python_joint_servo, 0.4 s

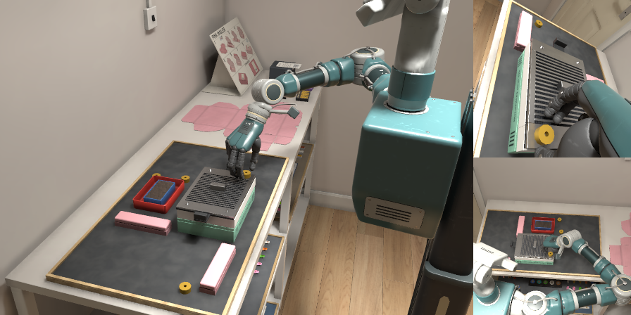R joints 90 70 -98 120 104 -51 -30, 430 -149 116, 0 -1 -100, 29 96 -1, 40, tips 15 19 124, 24 75 126, 6 74 126, -10 40 66, -22 40 58. Torso joints 655. Base. Camera 20 855 743, 35 -81 -48, -91 -41 2
arm.servo_j([1.573, 1.222, -1.708, 2.093, 1.807, -0.885, -0.531])
arm.gripper.move(0.040)
arm.move_thumb(0.015, 0.019, 0.124)
arm.move_index(0.024, 0.075, 0.126)
arm.move_middle(0.006, 0.074, 0.126)
arm.move_ring(-0.010, 0.040, 0.066)
arm.move_little(-0.022, 0.040, 0.058)
torso.move(0.655)
base.move(0.000, 0.000, 0.000)

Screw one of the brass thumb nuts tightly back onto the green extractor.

arm.servo_j([1.459, 0.994, -1.553, 1.796, 2.121, -1.396, -1.421])
arm.gripper.move(0.031)
arm.move_thumb(0.015, 0.024, 0.124)
arm.move_index(0.023, 0.069, 0.126)
arm.move_middle(0.006, 0.068, 0.126)
arm.move_little(-0.021, 0.039, 0.059)
